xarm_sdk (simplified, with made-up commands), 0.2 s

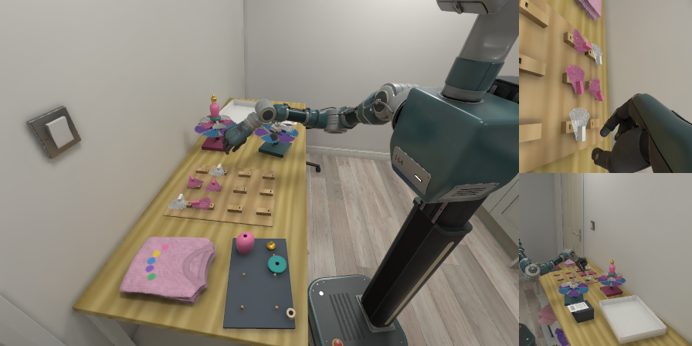R 541 -417 116, 32 -38 -87, 80 60 4, 8, tips 15 30 125, 16 63 126, 6 43 74, -10 40 66, -22 39 59. Base. Camera 526 435 634, -10 -79 -60, -99 11 2
arm.set_servo_cartesian([540.9, -416.8, 115.6, 177.5, 29.6, 125.4])
arm.set_gripper_position(72)
arm.move_thumb(15.2, 30.1, 124.8)
arm.move_index(15.6, 63.1, 125.5)
arm.move_middle(6.2, 43.4, 74.1)
arm.move_ring(-10.1, 40.5, 65.7)
arm.move_little(-21.5, 38.6, 59.5)
base.move(0.0, 0.0, 0.0)

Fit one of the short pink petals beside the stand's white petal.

arm.set_servo_cartesian([603.0, -394.5, 102.9, 177.2, 28.8, 121.2])
arm.set_gripper_position(71)
arm.move_thumb(15.0, 30.6, 124.3)
arm.move_index(15.5, 62.6, 125.2)
arm.move_middle(6.2, 43.5, 74.3)
arm.move_ring(-10.1, 40.3, 65.6)
arm.move_little(-21.3, 38.6, 59.5)
base.move(0.1, 0.0, 0.0)
